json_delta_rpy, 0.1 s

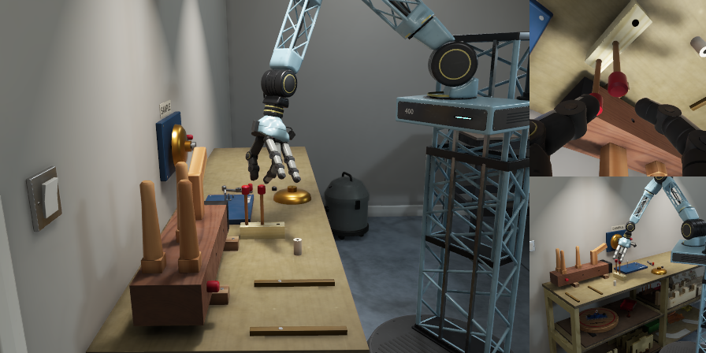R 668 -159 1057, 30 10 -95, -16 99 5, 36, tips 0 -31 175, 30 122 159, 0 28 178, -30 124 157. Camera 1332 1042 1411, -47 -84 -25, -87 50 -2

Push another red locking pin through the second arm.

{"arm": {"position": {"x": -0.4, "y": -0.2, "z": -8.4}}}
